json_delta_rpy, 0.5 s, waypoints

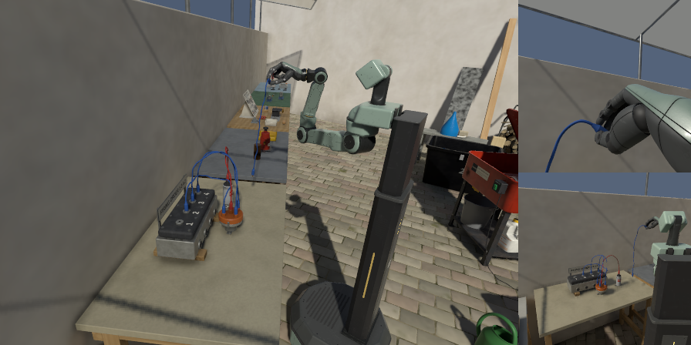R 587 2 672, 53 65 -55, 73 -2 69, 10, tips 20 39 148, 31 68 150, 8 68 150, -14 52 68. Base. Camera -307 1398 870, 51 -76 -40, -82 -57 4

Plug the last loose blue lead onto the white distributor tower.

{"arm": {"position": {"x": -0.1, "y": 0.0, "z": 0.2}, "grip": 0.00, "thumb": {"thumb_x": 3.4, "thumb_y": 19.9, "thumb_z": -6.9}, "index": {"index_x": -2.1, "index_y": -10.5, "index_z": -3.8}, "middle": {"middle_x": -0.7, "middle_y": -9.0, "middle_z": -4.0}, "ring": {"ring_x": 0.0, "ring_y": 0.1, "ring_z": 0.0}}, "base": {"forward": 0.2, "left": 0.0, "turn_left": 0.0}}
